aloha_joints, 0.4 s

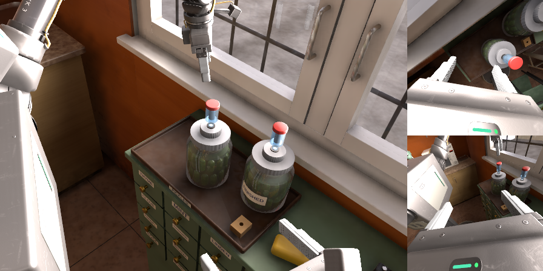R joints 69 68 -26 124 -53 51 -88, 379 -227 383, -7 94 -32, 100 7 0, 110. L joints 142 33 -130 98 -68 35 -54, 547 302 302, 15 -7 -99, -41 -91 0, 82. Torso joints 735. Camera 214 -415 803, 31 66 -69, 92 -39 5
[2.480, 0.582, -2.275, 1.708, -1.182, 0.610, -0.947, 0.74, 1.201, 1.181, -0.454, 2.160, -0.927, 0.883, -1.535, 1.00, 0.735]

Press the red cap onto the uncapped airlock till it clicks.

[2.468, 0.802, -2.241, 1.731, -1.182, 0.466, -1.145, 0.77, 1.198, 1.186, -0.453, 2.157, -0.926, 0.888, -1.540, 1.00, 0.734]
